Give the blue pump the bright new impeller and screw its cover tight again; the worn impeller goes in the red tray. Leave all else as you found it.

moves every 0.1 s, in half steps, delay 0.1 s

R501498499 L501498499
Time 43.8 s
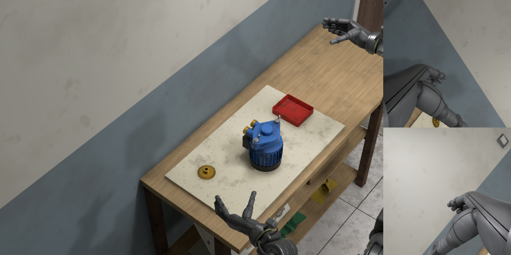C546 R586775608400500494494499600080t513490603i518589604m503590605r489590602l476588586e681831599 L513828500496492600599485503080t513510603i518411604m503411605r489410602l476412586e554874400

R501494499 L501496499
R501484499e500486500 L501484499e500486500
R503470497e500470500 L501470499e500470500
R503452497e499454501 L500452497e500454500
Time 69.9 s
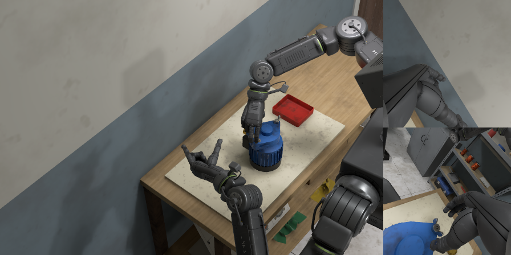C546 R532852579500600500467500406051t513504605i520567606m505568605r492534556l482532550e607787617 L491795519496492600599484503060t513511603i513413604m505463562r491466556l482467550e533841418

R501500499500546500500t500512500i500494500m500492500
R501500499500546500500t500511500i500494500m500494500
R503500500500546500500t500511500
R503500500501544501500t500503499i500495499m500496499r500500499
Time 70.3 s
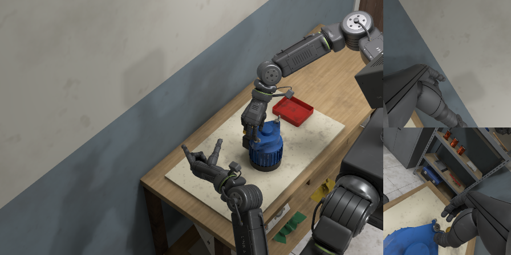C546 R532852579501600500443500418028t513516605i520557606m505556606r492534556l482532550e610784618 L491795519496492600599484503060t513511603i513413604m505463562r491466556l482467550e533841418

R504500499501538501500t501516495i499490497m500490496r500500498l500501498
R503500497500528503500t500503500i500499500m501500500r500500499l501500500e502470496
R501500499499522501500t500509498i500497499m500497499l500500499
R501502499500518500500t499494502i501505501m500505502r500500501l500500501e497488497
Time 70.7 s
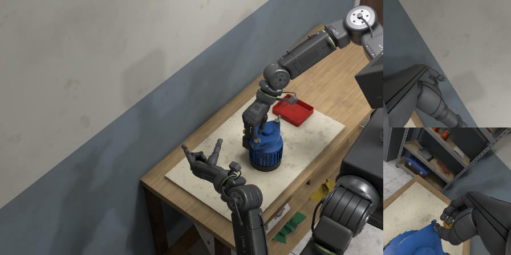C546 R532853579500600500426500433008t514528602i519549604m505549603r492534555l482533549e612779618 L491795519496492600599484503060t513511603i513413604m505463562r491466556l482467550e533841418

R503512500500514500500t499497501
R503524500
R503530500t500499501
R503530500
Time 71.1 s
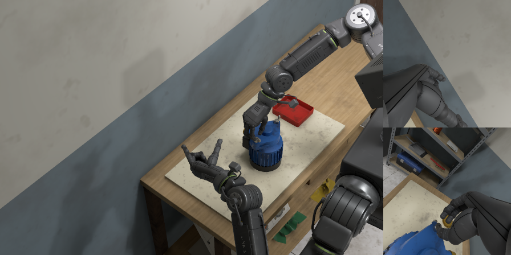C546 R532854579500600500420500440016t512525604i520553605m505554605r492534555l482533550e612777617 L491795519496492600599484503060t513511603i513413604m505463562r491466556l482467550e533841418

R503520497
R503510497
hold
hold
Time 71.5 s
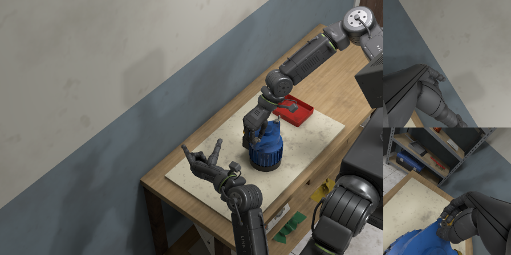C546 R532858579500600500420500440016t513525605i520554605m505554605r492534555l482533550e611779617 L491795519496492600599484503060t513511603i513413604m505463562r491466556l482467550e533841418

hold
Rt500506500i500496501m500495500
hold
Rt500506500i500495500m500495500
Rt500500499i500493500m500497500
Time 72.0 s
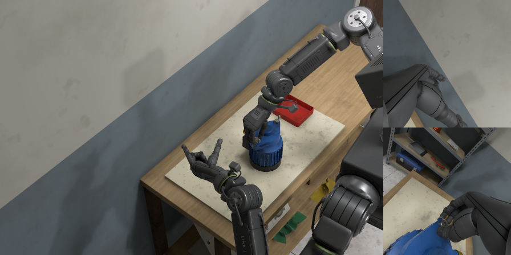C546 R532858579500600500420500440012t513527605i520552606m505551605r492534555l482533550e611780617 L491795519496492600599484503060t513511603i513413604m505463562r491466556l482467550e533841418

Ri500493499m500500499
Rt500506499i499498499m500498499
Rt501512497i499499498m500496498r500500499l501500499
Rt501514497r500500497l501500498
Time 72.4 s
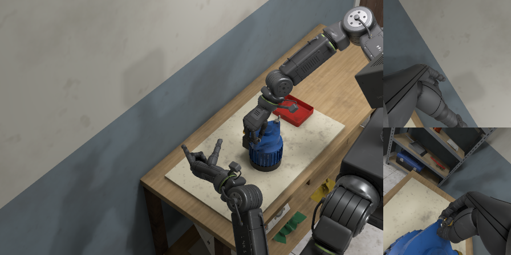C546 R532858579500600500420500440010t512526605i521547606m505550605r492534555l482533550e611780617 L491795518496492600599484503060t513511603i513413604m505463562r491466556l482467550e533841418

Ri499497499m500495498
Rt501511497l500500498
Rr500500498l500500498
Rr500500498
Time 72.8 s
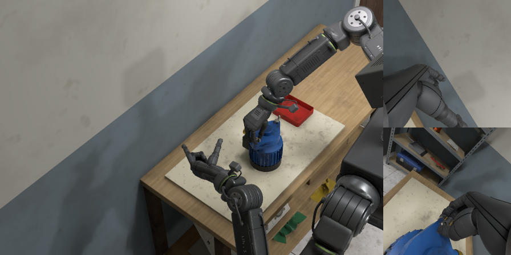C546 R532858579500600500420500440008t513528605i520549605m505550605r492534553l482533548e611780617 L491795519496492600599484503060t513511603i513413604m505463562r491466556l482467550e533841418

hold
Rt500512496i499495498m500494497r500500498l501501498
R500498500t500514495i499494498m500493497r500500498
R500486500t499510497i499496499m500495498r500500498
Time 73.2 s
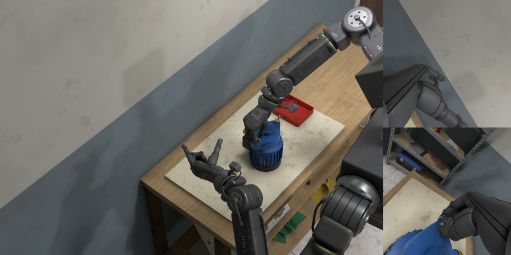C546 R532858579500600500420500440008t513528605i520548605m506550605r492534551l483534546e611780617 L491795519496492600599484503060t513511603i513413604m505463562r491466556l482467550e533841418

R500472500r500501498l500500498
R501458499t500512497m499494498
R504450502t500513496i499495498m499493497
R521444516500498500500t500510497i499497499m499494498r499501499l500501499
